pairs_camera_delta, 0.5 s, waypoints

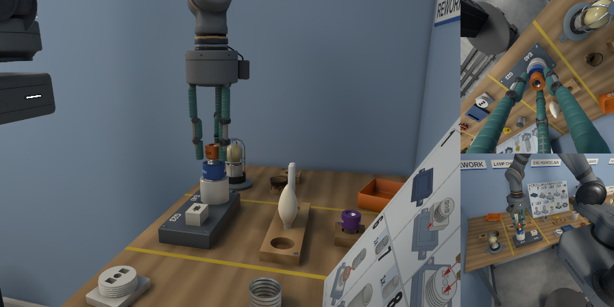R -34 -4 738, 1 97 26, 30 -25 92, 41. Camera 326, -2 -96 -26

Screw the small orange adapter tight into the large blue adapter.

position x=+0 y=+0 z=+0 rotation rx=-0.7 ry=-60.1 rz=-16.1
